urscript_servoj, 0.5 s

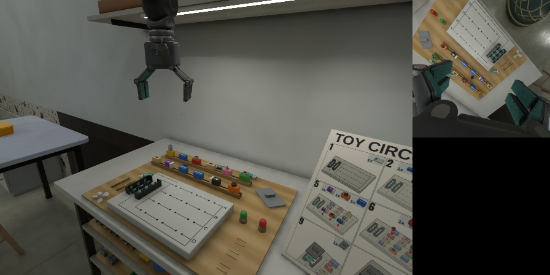R joints 147 3 -18 90 8 -58 -22, 778 -413 1102, 0 0 -100, 0 100 0, 112. Torso joints 596. Camera 196 -602 1213, 93 12 -35, 13 -99 1
servoj([2.5681, 0.0560, -0.3162, 1.5771, 0.1479, -1.0059, -0.3761])
rq_move(0)
set_torso([0.596])

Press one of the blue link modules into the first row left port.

servoj([2.5451, 0.0313, -0.3320, 1.6612, 0.2032, -0.9137, -0.2697])
rq_move(117)
